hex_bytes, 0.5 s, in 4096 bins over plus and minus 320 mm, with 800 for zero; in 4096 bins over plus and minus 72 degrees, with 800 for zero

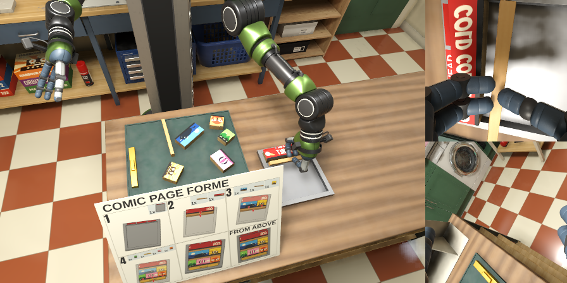R -420 537 504, -20 56 -81, -68 51 52, 126, tips 0 -75 146, 12 74 147, -12 74 147. L 297 745 444, -5 98 17, 23 18 -96, 3, tips 0 10 129, 12 -9 131, -12 -9 132. Base. Camera 794, 3 83 56, 100 -4 0

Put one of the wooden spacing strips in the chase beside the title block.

80080080080080080000080080080080080080080080080081480184C7F979C813FFF800800800800800800800800800800800800
